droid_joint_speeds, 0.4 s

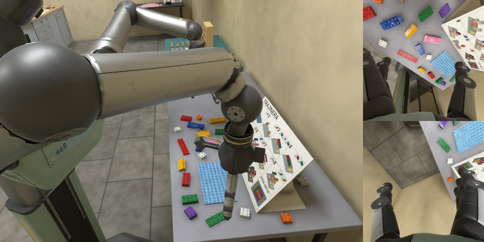R joints 123 0 -116 82 -69 37 81, 542 35 1094, 0 0 -100, 0 100 0, 126, tips 0 -75 145, 23 74 147, 0 74 147, -23 74 147. L joints 37 116 -51 110 -64 18 -108, 325 600 1008, 13 -7 -99, 90 -41 15, 126, tips 0 76 145, 23 -101 131, 0 -74 147, -23 -101 131. Torso joints 759. Base. Camera 572 -357 1558, -30 77 -57, 94 32 -6

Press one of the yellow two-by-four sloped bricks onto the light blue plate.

[0.00, 0.00, 0.00, 0.00, 0.00, 0.00, 0.00, 0.00, 0.000, 0.000, 0.000, 0.000, 0.000, 0.000, 0.000, 0.000, 0.000, 0.000, 0.000, 0.000, 0.50, -0.42, -0.78, -0.37, 0.00, -0.40, 0.96, 0.00, 0.000, 0.000, 0.000, 0.000, 0.000, 0.000, 0.000, 0.000, 0.000, 0.000, 0.000, 0.000, -0.001, 0.000, 0.000, 0.000]
